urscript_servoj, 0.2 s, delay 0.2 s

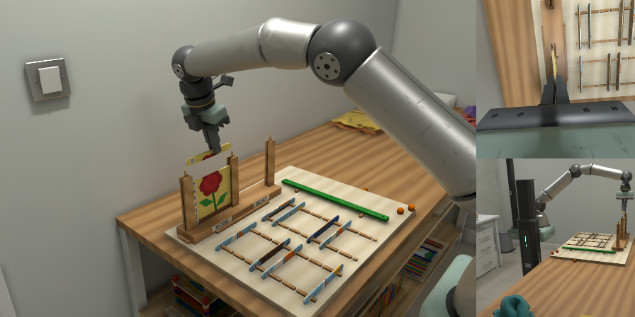R joints 69 45 -23 62 0 76 -87, 77 -639 232, -28 0 -96, -2 100 0, 3. Torso joints 487. Base. Camera 667 26 593, -65 -64 -40, -70 72 -2
servoj([1.2115, 0.7902, -0.4023, 1.0799, 0.0033, 1.3316, -1.5248])
rq_move(249)
set_torso([0.487])
set_base([0.000, 0.000, 0.0000])

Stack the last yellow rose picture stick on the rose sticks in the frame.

servoj([1.2089, 0.8094, -0.3972, 1.1250, 0.0056, 1.2691, -1.5142])
rq_move(255)
